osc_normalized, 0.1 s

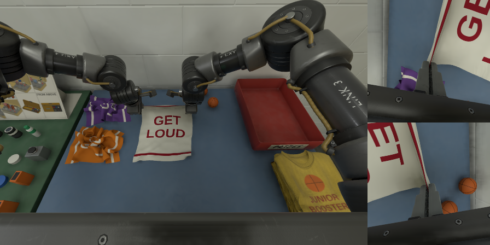R 609 -29 892, 49 1 -87, 87 2 49, 3. L 603 203 894, 49 1 -87, -87 -2 -49, 3. Base. Head 0 54. Camera 123 0 1429, 58 0 -81, 0 -100 0

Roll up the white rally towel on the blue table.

[0.050, 0.004, -0.044, 0.002, -0.029, -0.002, 0.91, 0.055, 0.006, -0.043, 0.002, -0.029, -0.001, 0.99, 0.000, 0.000, 0.000, 0.000, 0.000]
